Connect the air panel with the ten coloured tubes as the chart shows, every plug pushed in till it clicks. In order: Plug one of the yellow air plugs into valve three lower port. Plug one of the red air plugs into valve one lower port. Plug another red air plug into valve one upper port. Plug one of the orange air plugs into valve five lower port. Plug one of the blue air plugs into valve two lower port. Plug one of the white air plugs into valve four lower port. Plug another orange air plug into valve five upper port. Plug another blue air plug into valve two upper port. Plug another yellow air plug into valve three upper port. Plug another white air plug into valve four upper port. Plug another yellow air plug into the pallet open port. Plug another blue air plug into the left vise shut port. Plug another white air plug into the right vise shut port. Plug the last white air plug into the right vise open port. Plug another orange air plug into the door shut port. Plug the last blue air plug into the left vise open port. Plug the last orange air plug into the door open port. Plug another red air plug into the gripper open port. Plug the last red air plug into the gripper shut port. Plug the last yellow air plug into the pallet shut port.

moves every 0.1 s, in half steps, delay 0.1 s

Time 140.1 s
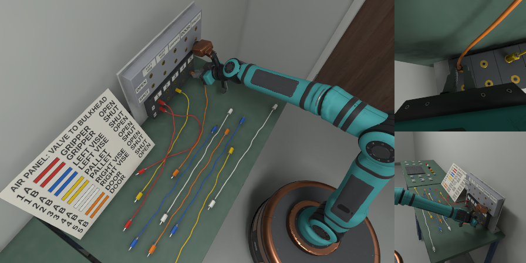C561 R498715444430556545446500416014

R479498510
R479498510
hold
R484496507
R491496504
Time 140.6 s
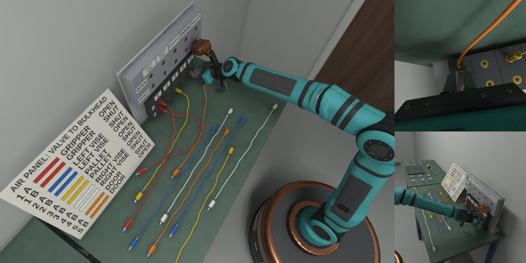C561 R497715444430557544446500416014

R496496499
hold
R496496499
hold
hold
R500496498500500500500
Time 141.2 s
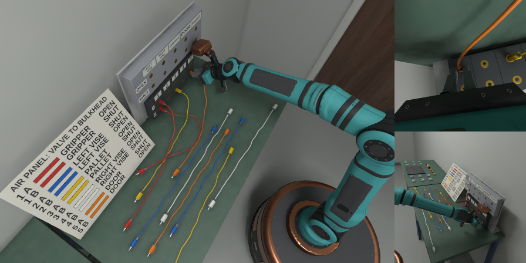C561 R497715444430556545446500416014

hold
hold
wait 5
R502496498500500500510
R502496498500500500509
hold
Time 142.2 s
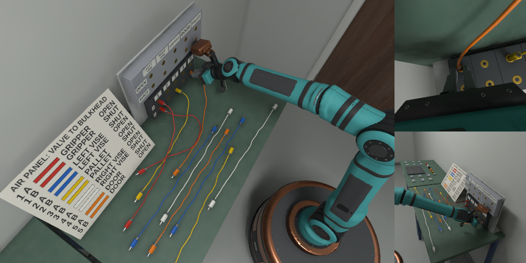C561 R497715444430556544446500416023

hold
R501496496
R505484495502500502500
R509470488
R516462473500508500500
R519464457497514497500
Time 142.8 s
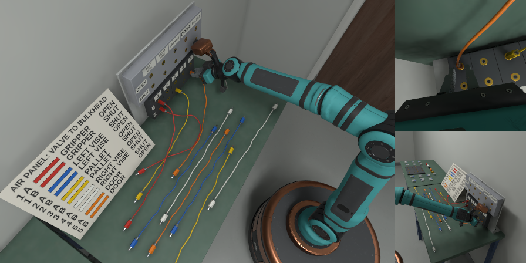C561 R498712443430555545446500416023

R518472445495520495500
R516482444493522492500
R512486443493524492500
R512490443493526494500
R512492443495528495500
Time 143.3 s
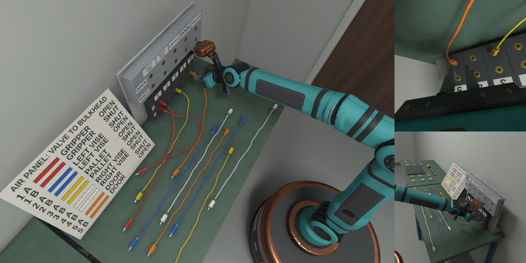C561 R501707431440561553433499426023

R513494439495530495500
R514492435495534495500
R515492430495536497500
R515496419495544497500
R518496408495554497500
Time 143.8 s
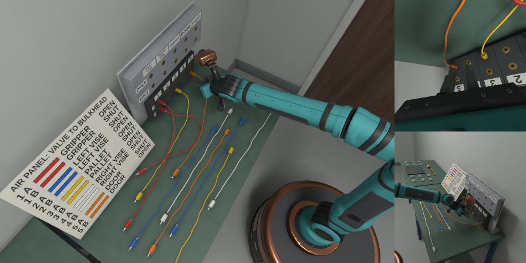C561 R504706416457565563416499445023

R518496398497562497500
R519498394498566498500
R518500396500566498500
R518502398502566498500
R519504402502566498500
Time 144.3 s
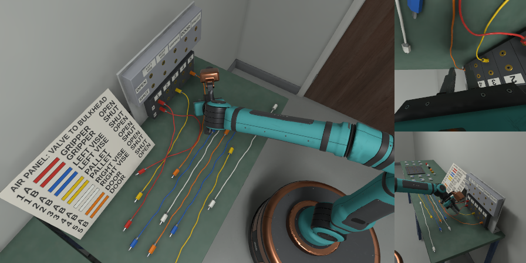C561 R508706393492566575400499491023

R519506404502568498500
R521508412503564497500
R521512423501560496500
R525516442501552496500
R528520463501544496500
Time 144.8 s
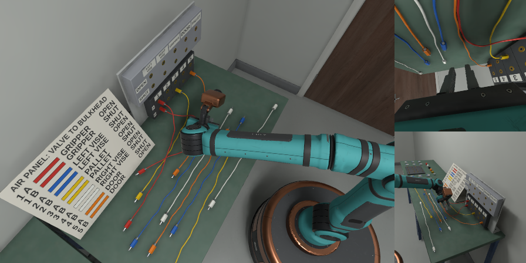C561 R512708373529563572408498539023

R528520486499530496500
R524520503498518498500
R518514510
hold
hold
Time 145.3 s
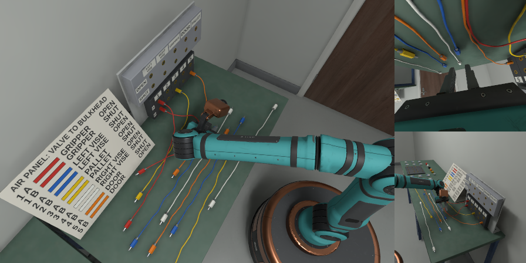C561 R517712371542562566416499555023

hold
hold
hold
R504498501
R503498503
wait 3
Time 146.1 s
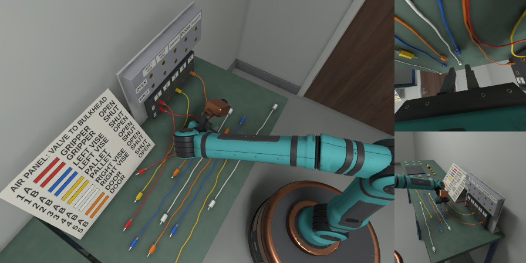C561 R517712372543563565416500555023

R507514508505500497500
R510534512508498493500
R511550517510498492500
R509552514510498492500
R508544510507498495500
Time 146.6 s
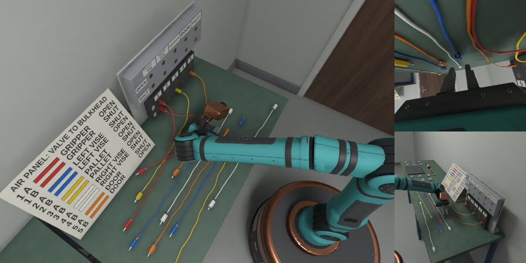C561 R518720374545557569416500554023

R505532505
R504516501
R502506498500500500477
R502500498
R502498500
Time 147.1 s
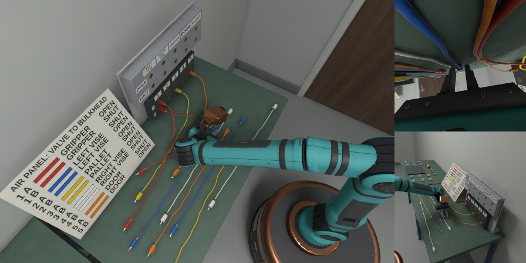C561 R519724375545555570416500553014

hold
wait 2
R502472502500496502500
R497446505500490502500
R489426512498474502500
R477428520497456503500
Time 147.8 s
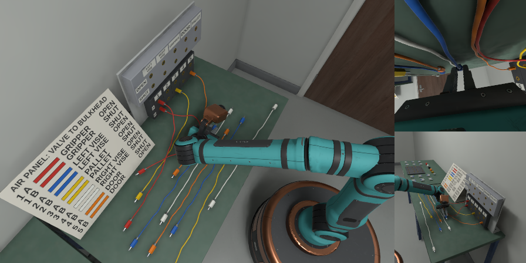C561 R518719375542556572414500550014

R468448526495442503500
R463466529495434505500
R461484530493430503500
R460490532493428503500
R460494532495428503500
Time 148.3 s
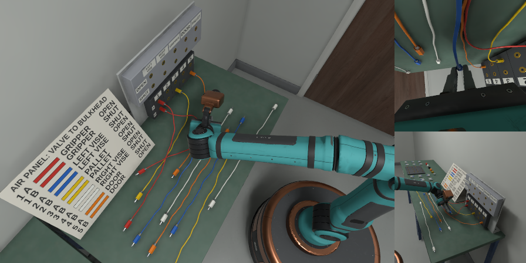C561 R510710382505560580400501506014

R458496532497428503500
R456500531498428502500
R454502533500428502500
R452506533501430504500
R450508534503434505500
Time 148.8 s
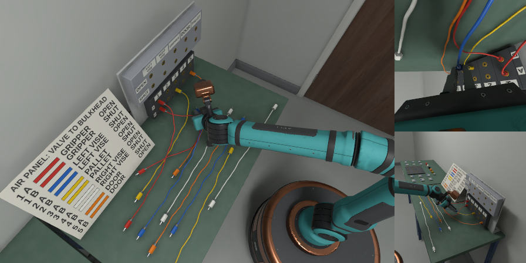C561 R500710389463562569412501452014

R454508531505444505500
R457506528505454507500
R462506525505464507500
R462504525505470507500
R462506525503476505500
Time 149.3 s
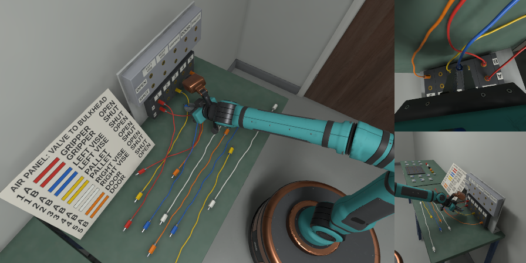C561 R489713396437558551437500422014

R462506526503482505500
R462506525503488503500
R467506521502492502500
R472504516
R484500509
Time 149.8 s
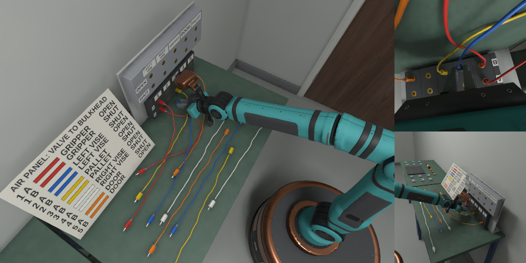C561 R481714402430556544447500415014

hold
R500496500
hold
hold
hold
